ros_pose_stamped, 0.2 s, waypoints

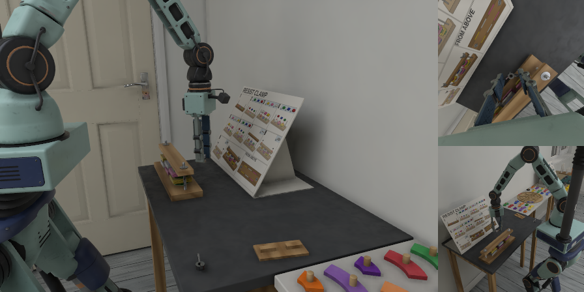R 396 245 104, 0 -1 -100, -42 -91 1, 39. Base. Camera 355 -714 386, 9 96 -26, 99 -10 -3
pose: {position: {x: 0.3959, y: 0.2448, z: 0.1042}, orientation: {x: 0.976, y: -0.218, z: 0.002, w: 0.003}}
gripper: {position: 0.0386}
base: {forward: 0.0000, left: 0.0000, turn_left: 0.000}

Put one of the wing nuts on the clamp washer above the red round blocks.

pose: {position: {x: 0.3745, y: 0.2914, z: 0.1143}, orientation: {x: 0.989, y: -0.146, z: 0.001, w: 0.002}}
gripper: {position: 0.0310}
base: {forward: -0.0001, left: 0.0000, turn_left: 0.000}
